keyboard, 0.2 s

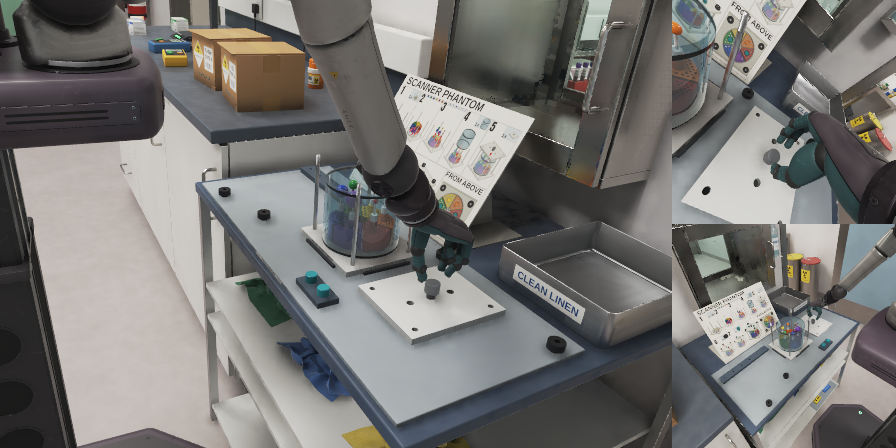R 189 463 783, 4 100 4, 87 -5 49, 32, tips 15 24 125, 24 70 125, 6 71 125, -10 41 66, -21 40 59. Base. Camera 1317, 3 44 90, 100 -6 0

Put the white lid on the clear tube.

> a1 f16 w2
